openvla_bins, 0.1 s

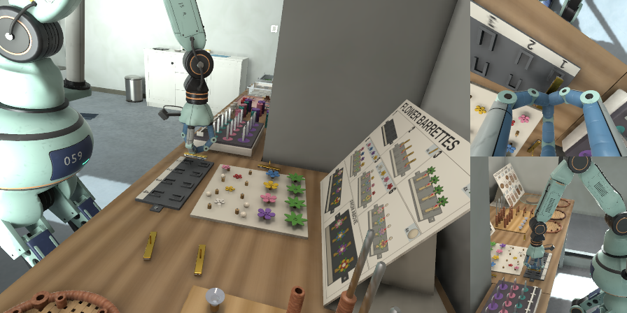R -115 -12 835, -7 91 40, 23 -37 90, 0, tips 0 -6 131, 7 3 132, -7 3 132. Base. Camera 383, 8 -91 -41

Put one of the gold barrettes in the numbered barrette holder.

128 129 129 128 128 128 4 128 128 128 128 128 128 128 128 128 128 128 128
